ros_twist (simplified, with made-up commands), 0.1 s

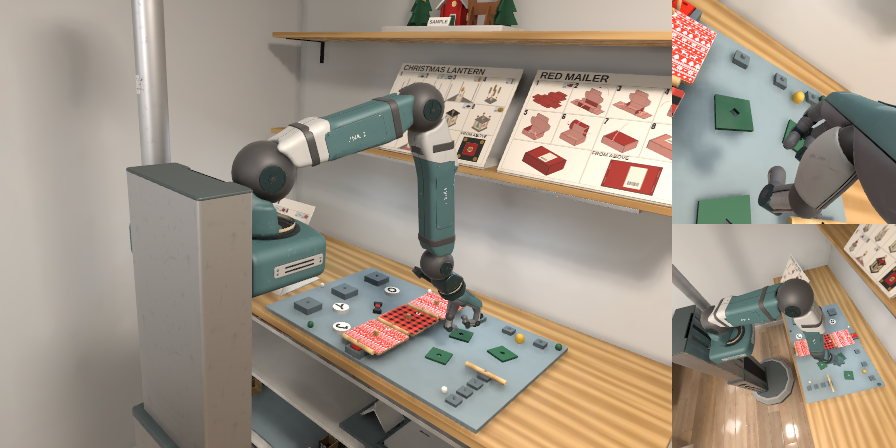R 557 -167 956, 1 3 -100, 92 -39 0, 13, tips 17 27 107, 18 67 107, 6 44 74. Base. Camera -484 -718 1582, 68 66 -30, 71 -70 5

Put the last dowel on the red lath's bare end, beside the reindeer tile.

twist: {linear: {x: -0.110, y: -0.236, z: -0.011}, angular: {x: -0.06, y: -0.01, z: -0.44}}
gripper: {position: 0.013}
thumb: {thumb_x: 0.000, thumb_y: 0.000, thumb_z: 0.000}
index: {index_x: 0.000, index_y: 0.000, index_z: 0.000}
middle: {middle_x: 0.000, middle_y: 0.000, middle_z: 0.000}
cmd_vel: {linear: {x: 0.000, y: 0.000}, angular: {z: 0.00}}
